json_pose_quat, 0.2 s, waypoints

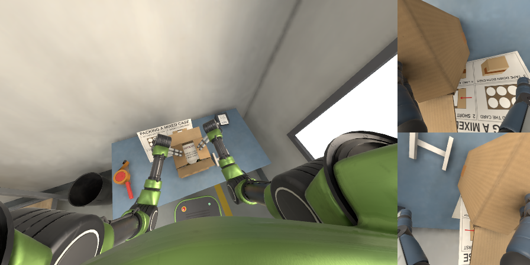R 525 -159 257, -4 21 -98, -57 80 19, 126, tips 0 -100 129, 12 103 128, -12 101 129. L 473 141 256, 4 -21 -98, 26 95 -19, 126, tips 0 102 128, 12 -103 128, -12 -105 127. Base. Camera 100 -12 1113, 51 -9 -86, -17 -99 0
{"right": {"position": [0.525, -0.159, 0.257], "rotation": [0.014, -0.299, 0.948, 0.106], "gripper": 0.126, "thumb": [0.000, -0.100, 0.129], "index": [0.012, 0.103, 0.128], "middle": [-0.012, 0.101, 0.129]}, "left": {"position": [0.473, 0.141, 0.256], "rotation": [0.033, 0.131, 0.986, -0.101], "gripper": 0.126, "thumb": [0.000, 0.102, 0.128], "index": [0.012, -0.103, 0.128], "middle": [-0.012, -0.105, 0.127]}, "base": [0.000, 0.000, 0.000]}

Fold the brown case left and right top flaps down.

{"right": {"position": [0.524, -0.153, 0.239], "rotation": [0.015, -0.298, 0.949, 0.104], "thumb": [0.000, -0.103, 0.127], "index": [0.012, 0.102, 0.128], "middle": [-0.012, 0.105, 0.125]}, "left": {"position": [0.474, 0.135, 0.238], "rotation": [0.034, 0.130, 0.986, -0.099], "thumb": [0.000, 0.102, 0.127], "index": [0.012, -0.102, 0.128], "middle": [-0.012, -0.105, 0.126]}}
